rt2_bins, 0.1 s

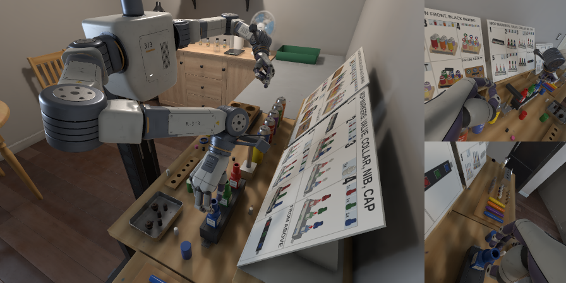R 521 -316 132, 7 0 -100, -18 -98 -1, 28, tips 15 25 124, 23 68 125, 7 68 125, -10 41 65, -22 39 59. L 456 154 284, -26 -72 -64, -94 34 0, 0, tips 33 -78 95, 28 -110 121, 5 -40 64, -9 -38 59, -22 -37 55. Base. Camera 684 -635 601, -37 71 -60, 89 46 -1

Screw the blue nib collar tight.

0 128 128 128 128 128 169 181 128 128 128 128 128 128 128 128 128 128 128 128 128 128 128 128 128 128 128 128 128 255 128 128 128 128 128 128 128 128 128 128 128 128 128 128 128 128 128 128
